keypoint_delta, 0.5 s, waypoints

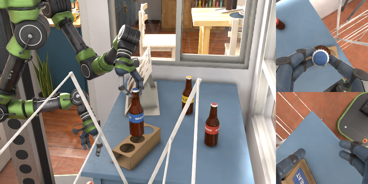R -227 875 1132, -1 99 -14, -65 10 75, 65, tips 0 -41 141, 12 41 142, -12 41 142. L -34 609 1154, 30 91 -29, -74 3 -67, 20, tips 0 18 145, 12 -20 147, -12 -19 147. Camera 1730, -1 46 89, 100 3 0

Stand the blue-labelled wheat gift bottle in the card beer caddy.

R500500500497500504503499497t500500500i500500501m500500500 L457529469507500507487501485t500479491i500520492m500519493
